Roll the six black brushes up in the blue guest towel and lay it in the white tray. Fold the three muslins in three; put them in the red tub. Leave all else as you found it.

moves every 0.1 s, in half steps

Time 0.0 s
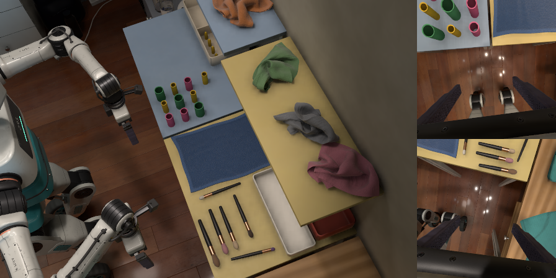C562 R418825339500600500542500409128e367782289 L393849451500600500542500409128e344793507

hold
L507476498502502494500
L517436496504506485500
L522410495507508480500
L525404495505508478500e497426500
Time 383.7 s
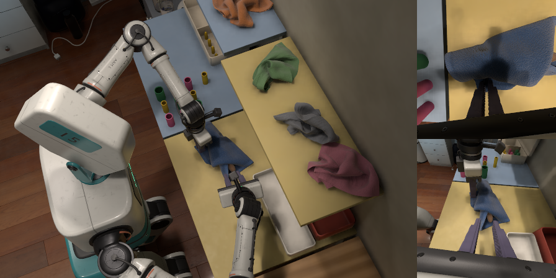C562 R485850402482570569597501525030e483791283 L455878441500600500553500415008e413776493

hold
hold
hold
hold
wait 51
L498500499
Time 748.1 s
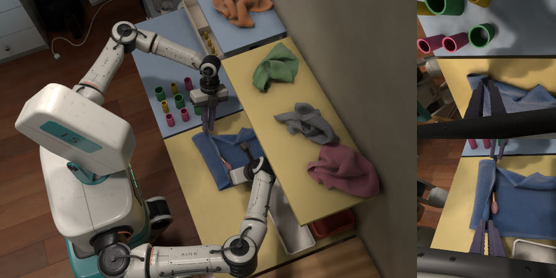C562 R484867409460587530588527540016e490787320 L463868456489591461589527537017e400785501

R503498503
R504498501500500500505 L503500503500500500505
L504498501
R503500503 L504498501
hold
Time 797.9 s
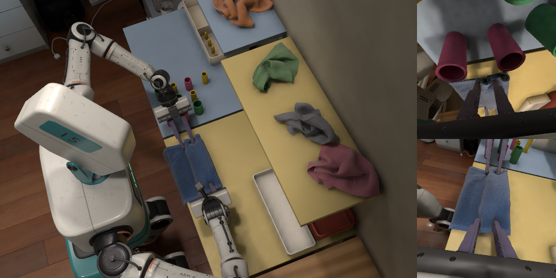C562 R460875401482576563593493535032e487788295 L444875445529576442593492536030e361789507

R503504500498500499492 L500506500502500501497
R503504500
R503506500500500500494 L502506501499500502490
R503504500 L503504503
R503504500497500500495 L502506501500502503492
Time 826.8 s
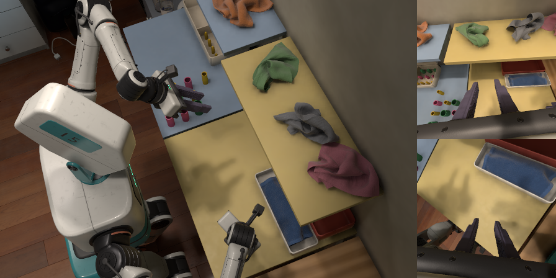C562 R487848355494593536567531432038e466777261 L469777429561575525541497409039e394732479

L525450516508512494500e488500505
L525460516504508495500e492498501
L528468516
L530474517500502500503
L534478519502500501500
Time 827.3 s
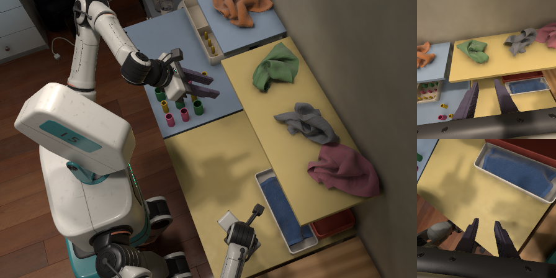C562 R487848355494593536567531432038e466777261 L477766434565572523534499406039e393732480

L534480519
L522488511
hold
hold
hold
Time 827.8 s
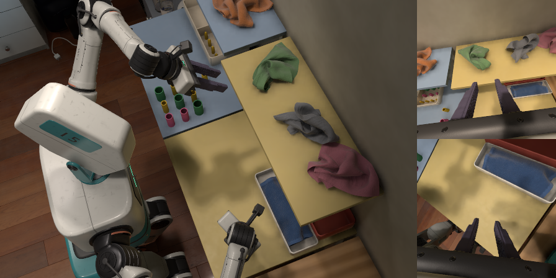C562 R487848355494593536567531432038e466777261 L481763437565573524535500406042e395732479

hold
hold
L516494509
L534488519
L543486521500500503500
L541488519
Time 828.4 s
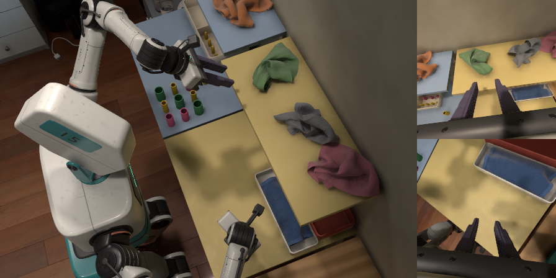C562 R487848355494593536567531432038e466777261 L487761440564573524535500406042e397733479

L538490520499500502500
L538492520
L537496518499500502500
L534498516
L521498510
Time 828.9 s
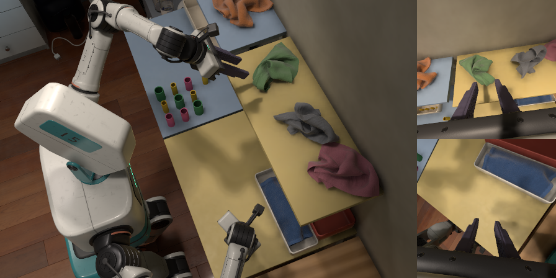C562 R487848355494593536567531432038e466777261 L497759445563575523535500406042e403734477

hold
hold
hold
L501504498498494499500
L502508494500488497500e503488484
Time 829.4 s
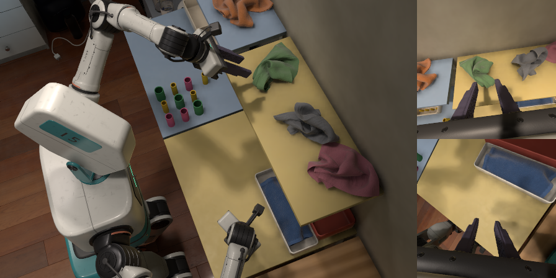C562 R487848355494593536567531432038e466777261 L498760445563574524536499407042e404734476

L504512493501484498500
L504512493501482498500
L505516491501478498500
L505518491503476497497
L505520488503476497500
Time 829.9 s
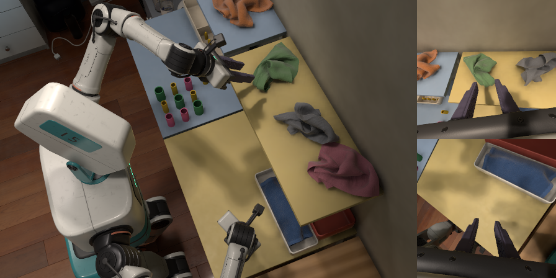C562 R487848355494593536567531432038e466777261 L500764443558573536553500415042e407731469

L505520488503474497500
L503522490503474497500
L505524488501474498500
L508524491501474498500
L514526493501474498500
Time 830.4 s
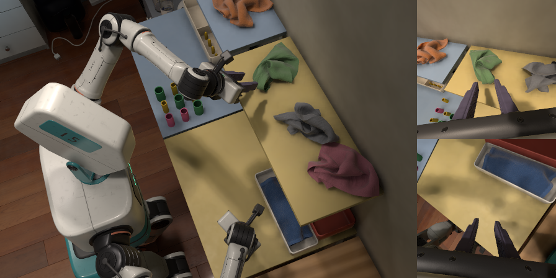C562 R487848355494593536567531432038e466777261 L501770440549570551572500431039e415730458

L520526496503474497500
L525524498503476497497
L528522501501480498500
L527518502501482498500
L524516502501484498500
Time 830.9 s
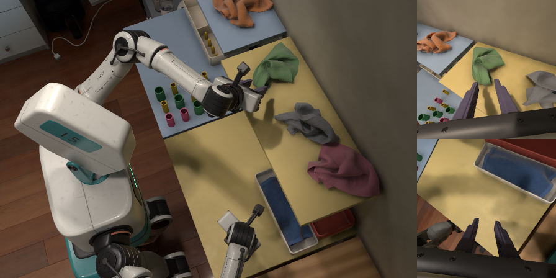C562 R487848355494593536567531432038e466777261 L508776440538569562586499448036e425734446

L520514501503486500500
L512510502
hold
hold
hold
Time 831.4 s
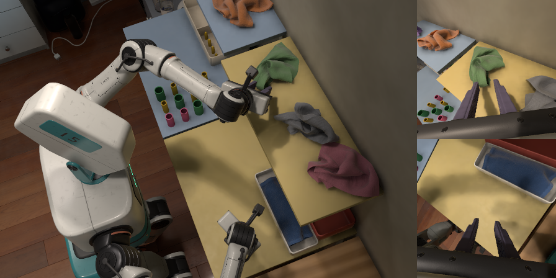C562 R487848356494593536567531432038e466777261 L510778440534568565589500454036e428736442

hold
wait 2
L502502501
L503504503
L505510507
L505514510
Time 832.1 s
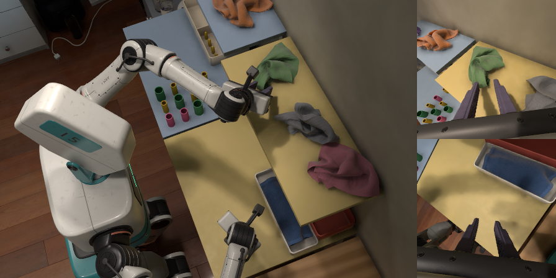C562 R487848355494593536567531432038e466777261 L511779441534568565589500454036e429737443

L505516512
L507516514
L507516514
L507516511
L505512507
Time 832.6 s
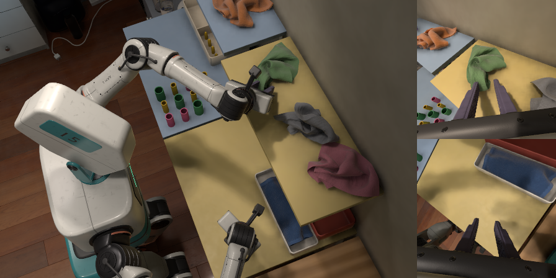C562 R487848355494593536567531432038e466777261 L513783444534568565589500454036e429739445

L502506504
L500502503
hold
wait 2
L499500502500500500495
L497500500500500500491
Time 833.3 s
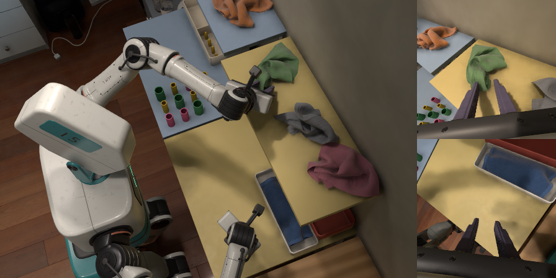C562 R487848355494593536567531432038e466777261 L513784445534568565589500454036e430739446

L496500502
L496500502500500500486
L496500502
L496500502500500500496
hold
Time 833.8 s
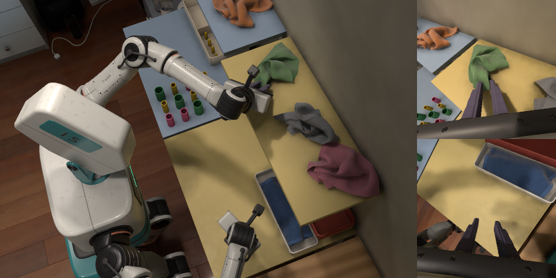C562 R487848355494593536567531432038e466777261 L512784445534568565589500454018e429738447

L496500502500500500494
hold
L496500502500500500497
L496500502
L497500503500500500497
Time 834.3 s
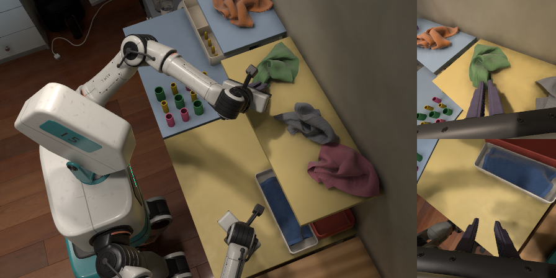C562 R487848355494593536567531432038e466777261 L511784445534568565589500454008e428738448

L497500503
L496500502
L496500502
L496500502
hold
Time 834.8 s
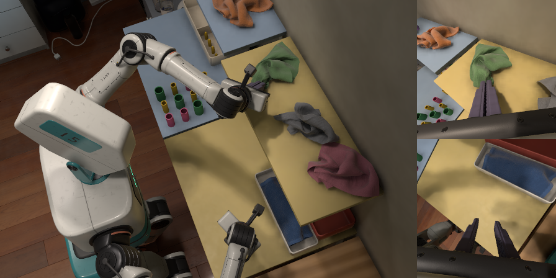C562 R487848355494593536567531432038e466777261 L510784446534568565589500454003e427738449

hold
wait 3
L500490500
L500480500
L498474499498502499500
L498472499
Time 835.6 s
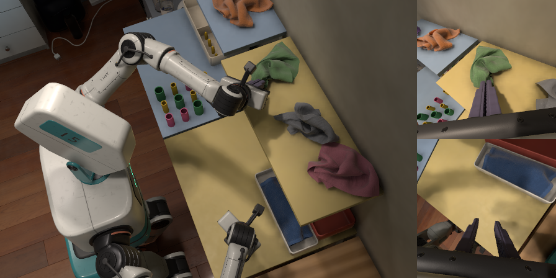C562 R487848355494593536567531432038e466777261 L510781446535568564588499453003e427737448

L497472500500504500500
L497470497499504502500
L494468498499504502500
L493468499499504502500
L491468498499504502500
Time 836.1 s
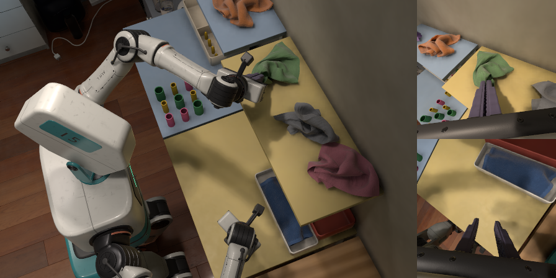C562 R487848355494593536567531432038e466777261 L508772446536569562587500450003e424734449

L490468497499506502500
L490468497499508502500
L487470497497508500500
L485470496497508500500e479482503
L482470493497508503500
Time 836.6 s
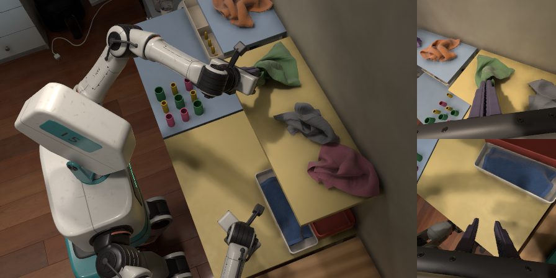C562 R487848356494593536567531432038e466777261 L505764445540571558583499444003e419730450

R500500500 L477470491497510503500
L471472488495512503500
L465472489495512503500
L461472488496514505500
L459476486495514506500
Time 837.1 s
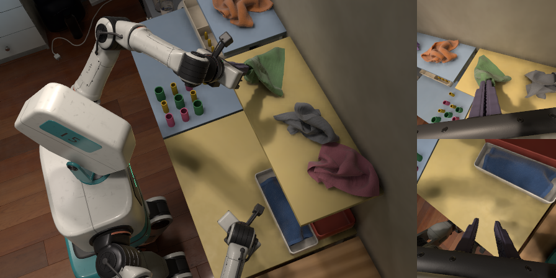C562 R487848356494593536567531432038e466777261 L497756441544574551576500435003e412726454

L458480485492514506500
L458486485493514505500
L459492486495514506500
L461500488494514508500
L461504488494516508500
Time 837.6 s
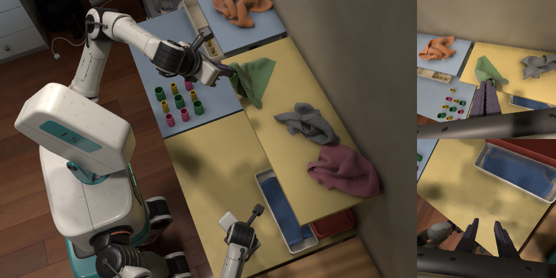C562 R487848355494593536567531432038e466777261 L485753437546579540566499425003e405725461

L458510488495516509500
L456512487494514510500
L459514486492514509500
L462518489494514510500
L465518491495512509500
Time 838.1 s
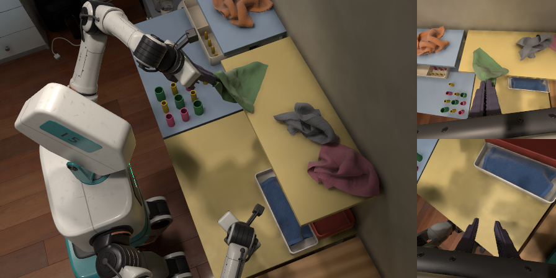C562 R487848356494593536567531432038e466777261 L474756434544585529555500416002e400727469

L471518491495510509500e486506520
L478518492495510509500e489506517
L484520494496510507500
L490522494496508505500
L491524495496506505500
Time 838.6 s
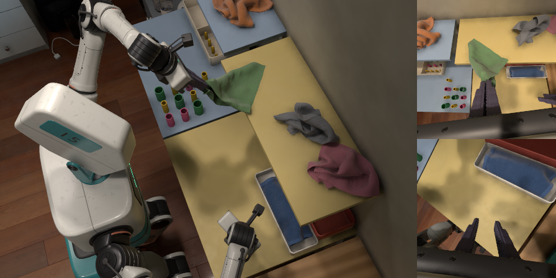C562 R487848356494593536567531432038e466777261 L469761432541589521547499412002e398729473

L491526495499506504500
L495528496499506504500
L497528497497504503500
L497528497497504503500
L496528499
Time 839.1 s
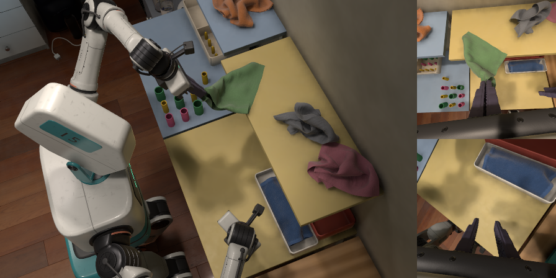C562 R487848356494593536567531432038e466777261 L467769431539590518543499410002e399732477

L497524500500502503500
L500514500
hold
hold
hold
hold
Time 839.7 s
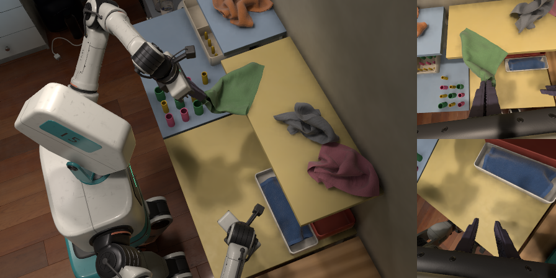C562 R487848356494593536567531432038e466777261 L467772431538591517542500409002e399733478

L490502494499500502500
L481504489497500503500
L476504485498500506500
L473506482496500507500e494494495
Re498494499 L472508481495500509500e494494495
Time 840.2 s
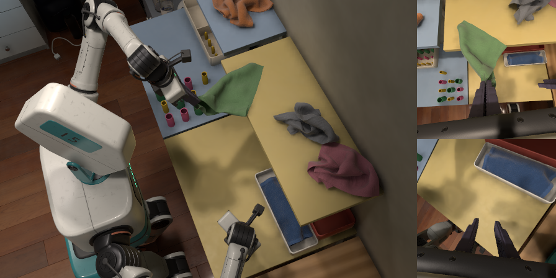C562 R487848355494593536567531432038e466777261 L461774427534593515542499409002e399733477

L470512480495500509500
L471514478497500510500
L474516478497500510500
L480518480496502507500
L484522481496500507500
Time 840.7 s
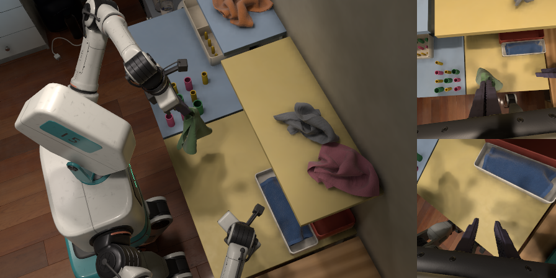C562 R487848355494593536567531432038e466777261 L454778422527596512542500409002e399732477

L489528482496500507500
L493534481496500507500
L497540479496500507500
L498542477496500507500e515504495
L500540479
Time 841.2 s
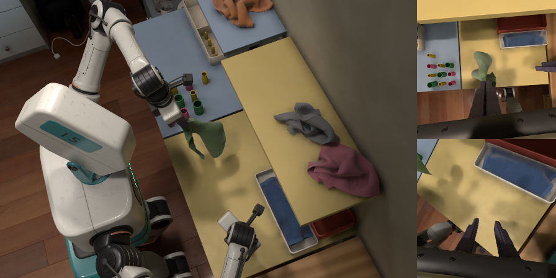C562 R487848356494593536567531432038e466777261 L453788416520598509542500409002e403734476

L503532481497500503500
L507520485
L515510489
L522506493
L527504496
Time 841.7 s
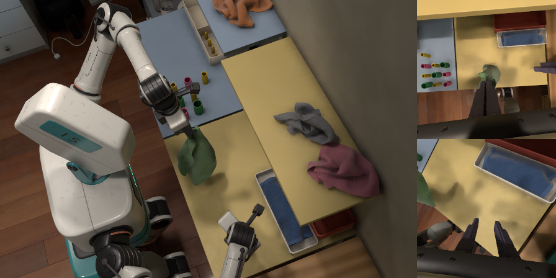C562 R487848355494593536567531432038e466777261 L457793413519598508542499409002e408735473

L531504500
L533502502
L530502502
L526500504
L516500503501500498500
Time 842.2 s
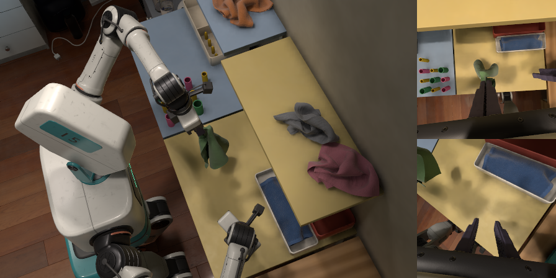C562 R487848355494593536567531432038e466777261 L464793414519598508542499409002e412736471

hold
hold
hold
hold
hold
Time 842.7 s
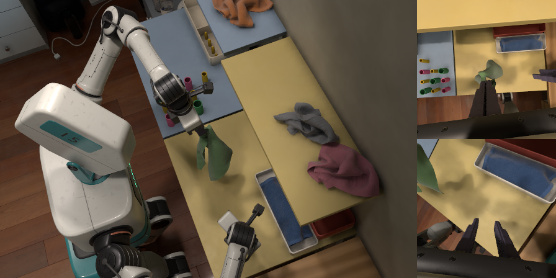C562 R487848356494593536567531432038e466777261 L465793414519598508542500409002e412736471

hold
hold
hold
hold
hold
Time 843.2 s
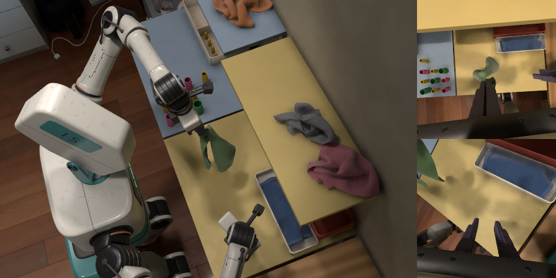C562 R487848355494593536567531432038e466777261 L465793413519598508542500409002e412736471

hold
hold
hold
hold
hold
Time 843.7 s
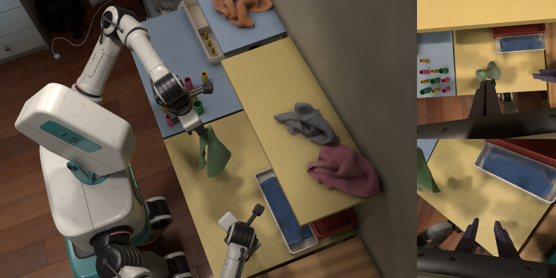C562 R487848355494593536567531432038e466777261 L465793414519598508542500409002e412736471

hold
hold
hold
hold
hold
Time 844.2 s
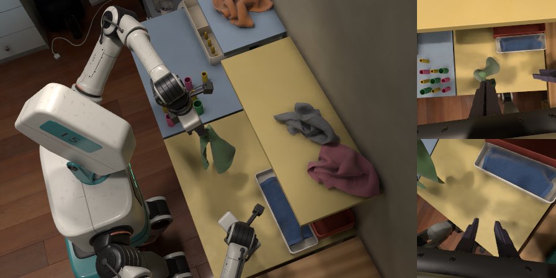C562 R487848355494593536567531432038e466777261 L465793414519598508542500409002e412736471

hold
hold
hold
hold
hold
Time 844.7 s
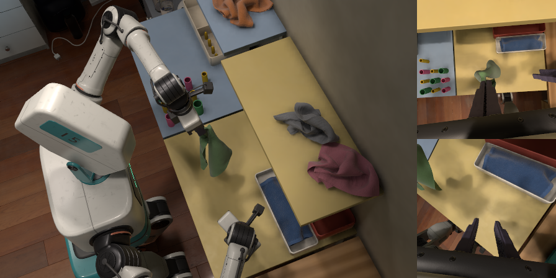C562 R487848356494593536567531432038e466777261 L465793414519598508542500409002e412736471

hold
hold
hold
hold
hold
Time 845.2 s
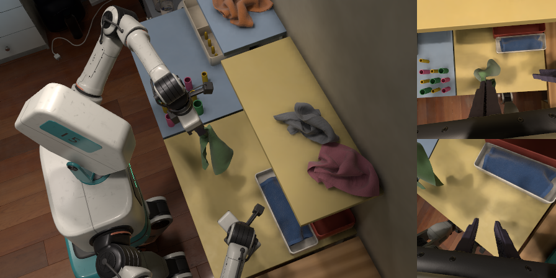C562 R487848356494593536567531432038e466777261 L465793413519598508542500409002e412736471

hold
hold
hold
hold
hold
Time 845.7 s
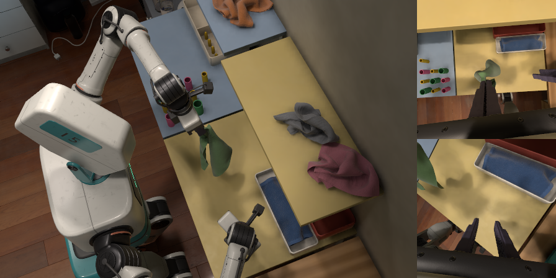C562 R487848356494593536567531432038e466777261 L465793414519598508542500409002e412736471

hold
hold
hold
hold
hold
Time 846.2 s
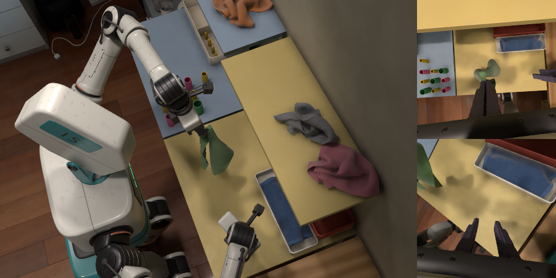C562 R487848356494593536567531432038e466777261 L465793414519598508542500409002e412736471

hold
hold
hold
hold
hold
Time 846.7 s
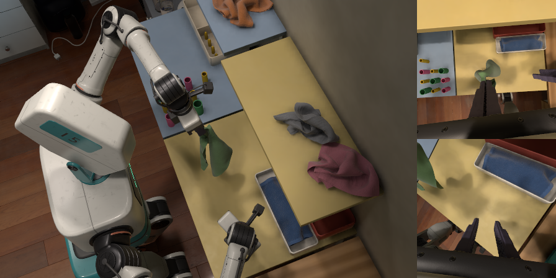C562 R487848356494593536567531432038e466777261 L465793414519598508542500409002e412736471

hold
hold
hold
hold
hold
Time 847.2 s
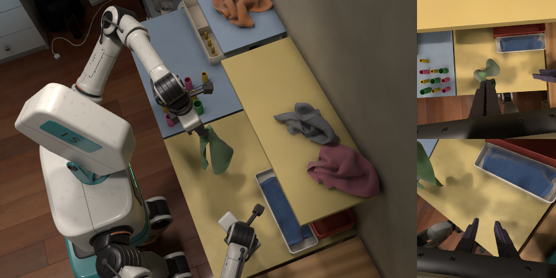C562 R487848356494593536567531432038e466777261 L465793414519598508542500409002e412736471

hold
hold
hold
hold
hold
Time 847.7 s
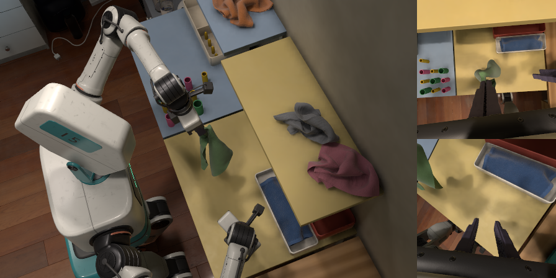C562 R487848356494593536567531432038e466777261 L465793414519598508542500409002e412736471

R494502510504496501503
R488506521510490503500
R484508525513486503500
R482508527514484502500
R480506530516482500500
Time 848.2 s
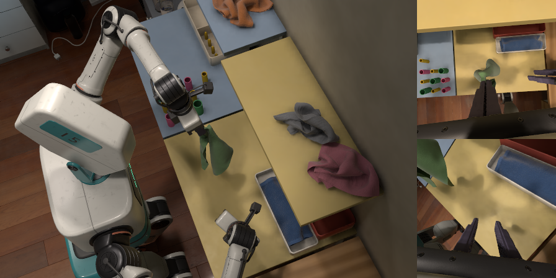C562 R484849361488590543572537442041e467778262 L465793413519598508542500409002e412736471

R479508534517482501503
R477508536518482500500
R477508536518482500500
R479510537520480498500
R482510537521480497500
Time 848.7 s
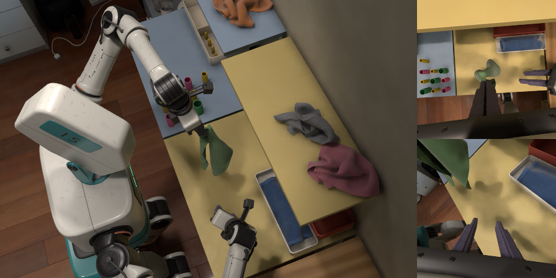C562 R477852371479580556582546465044e469782263 L465793414519598508542500409002e412736471

R482508537520482496500e509512508
R482508537521484494503e509512511
R483508535522484493500e509514508 Le497494500
R486508535522486490504
R487508536523486488500
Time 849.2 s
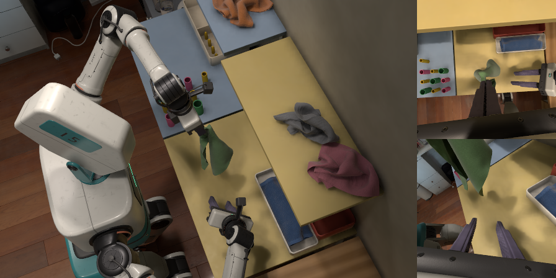C562 R473854381475570567589544488048e472786266 L464793413519598509542500409002e412736471

R487508536523486485500
R489506535524488484500
R490506533524488484500
R490506531524490484500
R493504530526492482500
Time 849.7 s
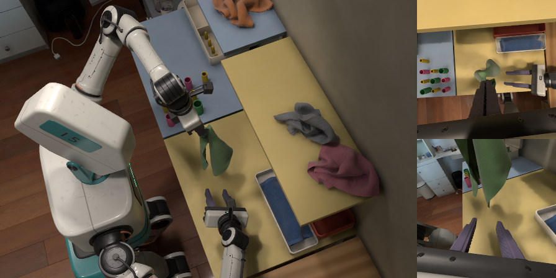C562 R470856391476557579595531507048e473793268 L465793414519598508542500409002e412736471

R494504529524492481500
R496504526523494483500
R498504524523496483500
R497502521523496483500
R499502520520498483500
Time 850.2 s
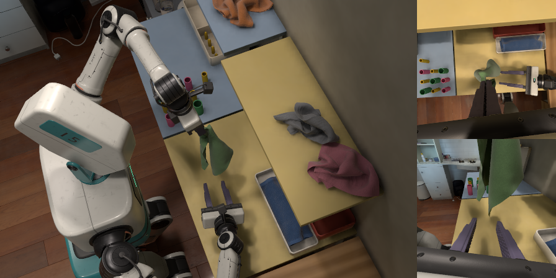C562 R469857397479544587598514516048e471804268 L465793414519598508542500409002e412736471

R501502517519498484500
R500500516516498487500
R500500513513500488500
hold
R499500502503500497500
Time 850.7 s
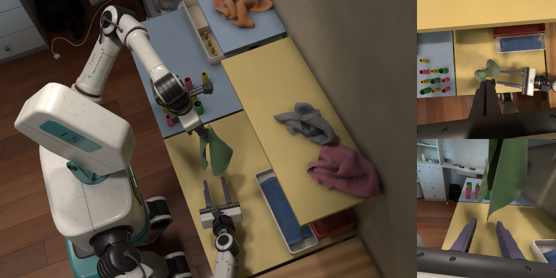C562 R469857401483534592598500518048e468812268 L465793414519598508542500409002e412736471

R500500500
hold
hold
R499502504
R498504512
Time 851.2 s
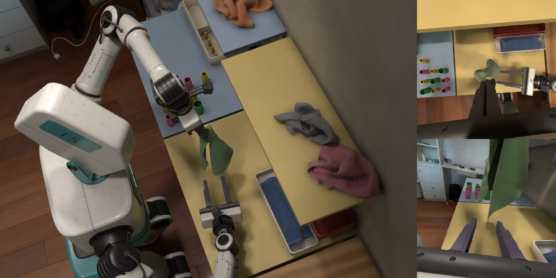C562 R469857401483534592598500518048e468812268 L465793413519598508542500409002e412736471

R497506519
R496508526e519502524
R496510533e524504531
R497512534e522506532
R497512531e520506532
